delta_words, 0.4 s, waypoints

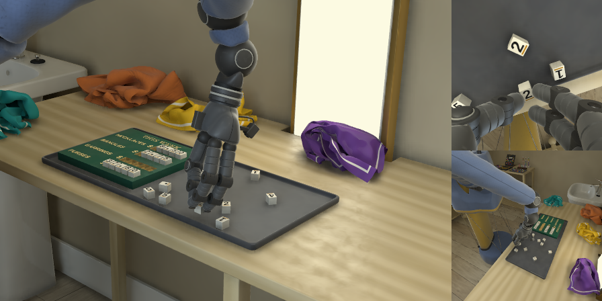R -38 577 1260, -24 93 -26, 44 -13 -89, 7, tips 0 -15 177, 15 16 179, -15 13 178. Base. Camera 629, 1 36 93, 100 -2 0

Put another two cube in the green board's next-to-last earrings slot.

R left 82 up 20 away 136 tipaway 0 close 7t500503499i500496499m500500500 B500500500
